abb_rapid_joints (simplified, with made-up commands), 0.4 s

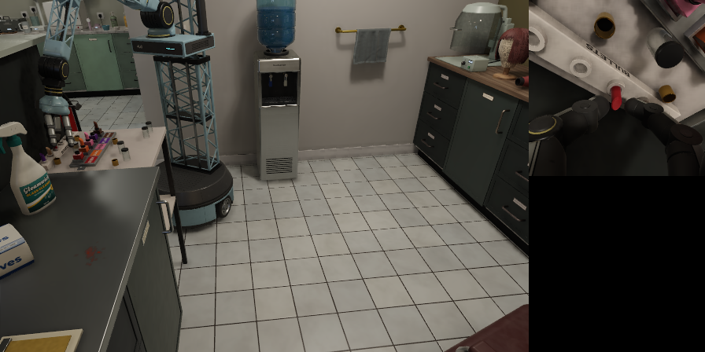R joints -5 58 4 85 -25 21 -39, 896 82 927, 31 -6 -95, 37 93 7, 18, tips 0 -21 176, 30 122 160, 0 19 178, -30 124 157. Torso joints 660. Base. Camera 1718 1396 1486, -78 -37 -50, -42 91 -2
MoveAbsJ [-4.6,57.6,4.2,85.4,-25.0,21.2,-39.1], v10, fine, tool0;
g_MoveTo 17.5;
Set_thumb [0.0,-21.3,175.6];
Set_index [30.3,121.8,159.6];
Set_middle [0.0,19.5,178.2];
Set_ring [-30.3,124.4,156.8];
Set_torso [660.2];
Set_base [0.0,0.0,0.0];

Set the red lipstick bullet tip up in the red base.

MoveAbsJ [-4.9,58.8,3.8,85.1,-25.1,20.3,-38.8], v40, fine, tool0;
g_MoveTo 7.2;
Set_thumb [0.0,-17.3,175.6];
Set_index [30.3,125.7,155.7];
Set_middle [0.0,13.0,178.2];
Set_ring [-30.3,124.3,156.7];
